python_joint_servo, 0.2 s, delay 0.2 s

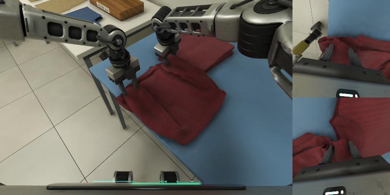R joints 88 3 -116 46 -94 73 3, 609 -113 847, 20 -28 -94, 66 -67 34, 46. L joints 94 22 -119 86 -70 61 99, 441 67 834, -15 -14 -98, 69 -72 0, 46. Torso joints 402. Base. Head 0 56. Camera 111 0 1263, 56 0 -83, 0 -100 0
right.servo_j([1.531, 0.045, -2.020, 0.796, -1.637, 1.276, 0.051])
right.gripper.move(0.046)
left.servo_j([1.639, 0.376, -2.069, 1.496, -1.229, 1.061, 1.730])
left.gripper.move(0.046)
torso.move(0.402)
base.move(0.000, 0.000, 0.000)
head.move(0.001, 0.979)

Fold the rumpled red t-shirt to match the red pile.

right.servo_j([1.503, 0.034, -2.027, 0.757, -1.645, 1.254, 0.038])
right.gripper.move(0.036)
left.servo_j([1.620, 0.367, -2.074, 1.483, -1.237, 1.048, 1.728])
